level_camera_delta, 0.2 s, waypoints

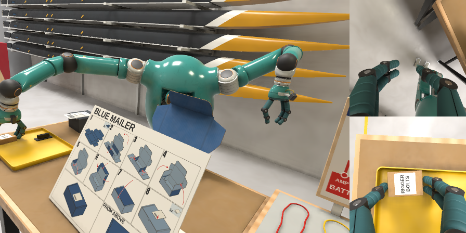R -665 441 909, -28 94 18, 53 -1 85, 73, tips 0 -50 146, 12 39 147, -12 41 146. L 437 257 917, 1 100 1, -97 1 -22, 35, tips 0 27 146, 12 -26 146, -12 -26 147. Base. Camera 465, 3 29 96, 99 -10 0

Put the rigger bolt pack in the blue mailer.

R499501499500500500498t500500500i500500500m500496500 L500500500500500500501t500500500i500500500m500500500 B500500500
